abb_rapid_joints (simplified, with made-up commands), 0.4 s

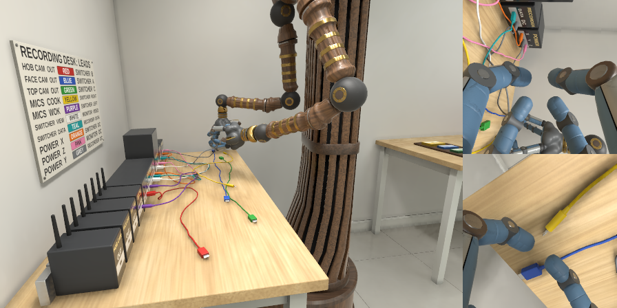R joints -11 -12 27 107 6 -95 -42, 427 -380 49, 0 0 -100, 89 46 0, 24, tips 0 -22 163, 146 0 157, 0 22 163, -145 0 158. L joints -52 -36 4 107 -115 -19 -13, 437 -2 176, 85 -50 -15, 46 56 69, 34, tips 0 27 179, 27 0 179, 0 -27 179, -27 0 179. Torso joints 601. Base. Camera 255 1334 436, 7 -97 -25, -100 -6 -3
T_ROB_R: MoveAbsJ [-10.8,-12.4,26.7,106.7,5.7,-95.3,-42.1], v10, fine, tool0;
T_ROB_R: g_MoveTo 24.1;
T_ROB_R: Set_thumb [0.0,-22.0,162.9];
T_ROB_R: Set_index [146.4,-0.2,157.2];
T_ROB_R: Set_middle [0.2,21.7,163.1];
T_ROB_R: Set_ring [-145.4,-0.2,158.2];
T_ROB_L: MoveAbsJ [-51.9,-35.5,3.8,107.0,-114.9,-19.5,-13.3], v10, fine, tool0;
T_ROB_L: g_MoveTo 34.4;
T_ROB_L: Set_thumb [0.0,27.0,178.8];
T_ROB_L: Set_index [27.1,-0.1,179.0];
T_ROB_L: Set_middle [0.1,-26.9,179.1];
T_ROB_L: Set_ring [-27.1,0.0,178.7];
Set_torso [600.9];
Set_base [0.0,0.0,0.0];

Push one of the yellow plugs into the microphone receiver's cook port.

T_ROB_R: MoveAbsJ [-12.5,-13.0,25.4,102.0,5.6,-90.2,-46.6], v150, fine, tool0;
T_ROB_R: Set_thumb [0.0,-22.5,163.0];
T_ROB_R: Set_index [146.7,-0.2,157.4];
T_ROB_R: Set_middle [0.1,22.3,162.9];
T_ROB_R: Set_ring [-146.4,-0.2,157.5];
T_ROB_L: g_MoveTo 34.2;
T_ROB_L: Set_thumb [0.0,26.5,178.7];
T_ROB_L: Set_index [26.7,-0.2,178.9];
T_ROB_L: Set_middle [0.1,-26.5,179.0];
T_ROB_L: Set_ring [-27.2,0.0,178.7];
